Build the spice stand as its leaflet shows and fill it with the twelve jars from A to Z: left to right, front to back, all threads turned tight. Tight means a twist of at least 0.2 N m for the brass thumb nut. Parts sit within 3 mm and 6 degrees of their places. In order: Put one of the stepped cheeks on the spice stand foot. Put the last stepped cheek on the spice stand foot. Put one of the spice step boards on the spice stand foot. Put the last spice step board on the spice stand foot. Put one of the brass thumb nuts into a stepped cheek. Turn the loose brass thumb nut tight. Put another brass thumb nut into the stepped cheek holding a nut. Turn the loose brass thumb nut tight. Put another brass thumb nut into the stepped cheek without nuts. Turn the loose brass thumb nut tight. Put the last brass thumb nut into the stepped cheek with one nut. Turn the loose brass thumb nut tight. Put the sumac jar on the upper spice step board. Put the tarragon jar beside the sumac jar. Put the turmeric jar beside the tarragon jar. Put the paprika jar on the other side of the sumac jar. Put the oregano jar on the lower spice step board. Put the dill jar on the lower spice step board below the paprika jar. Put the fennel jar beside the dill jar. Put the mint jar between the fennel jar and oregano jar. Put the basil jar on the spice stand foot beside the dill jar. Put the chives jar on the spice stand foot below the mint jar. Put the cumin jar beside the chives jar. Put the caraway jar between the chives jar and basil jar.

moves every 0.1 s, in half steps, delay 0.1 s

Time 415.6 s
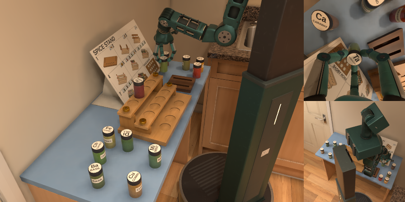C535 R507644552500600500525500403036t500473652i522513652m476514652e572598512

R438452419500464500500
R438452419498464499500
R441454418498464499500
R447456414498462499500
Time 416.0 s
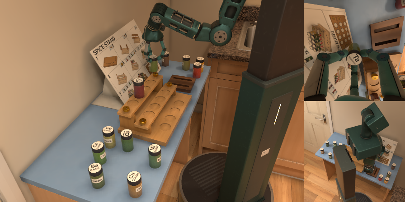C535 R492634534501600501551500414036t500473652i522513652m476514652e562596510

R453460410497462501500
R464464411497462501500
R475468411499462502500
R493474411500460500500
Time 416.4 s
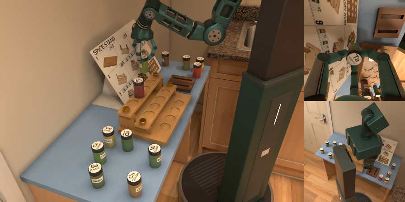C535 R483626516501600500572500431036t500473652i522513652m476514652e556594505

R508480411498460499500
R517486411498462499500
R519488412497464501500
R518490418497466501500
